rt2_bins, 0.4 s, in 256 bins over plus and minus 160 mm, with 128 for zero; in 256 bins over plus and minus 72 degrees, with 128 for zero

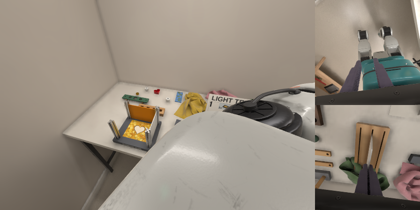R -207 -820 112, 12 -32 -94, 94 35 0, 2. L 259 94 278, -34 0 -94, 0 -100 0, 34. Base. Head -53 42. Camera 120 -67 530, 45 -59 -67, -80 -60 0

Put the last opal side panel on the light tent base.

0 159 135 161 128 128 149 255 128 128 128 128 128 128 186 128 128 128 128 128
